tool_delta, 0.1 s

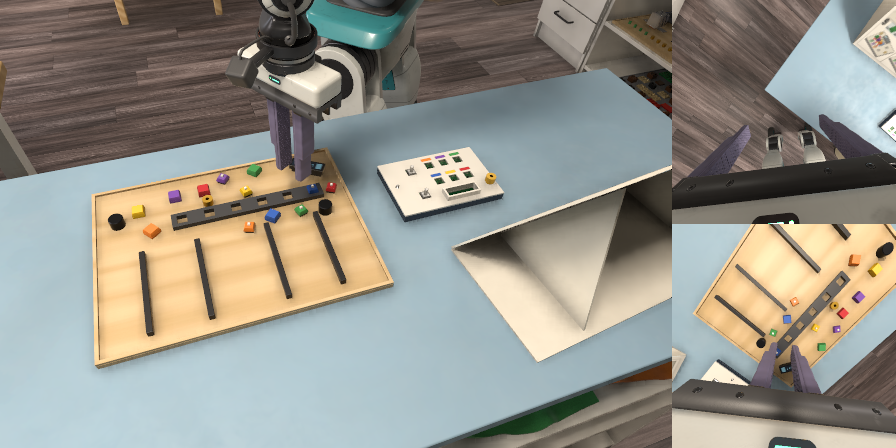R -48 473 516, 0 100 0, -78 0 62, 26. L 519 319 902, 0 100 0, -41 0 -91, 128. Base. Camera 552, 2 76 65, 100 -3 0

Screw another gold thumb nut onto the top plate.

R528527503500500466500 L500500500500500500500 B500500500
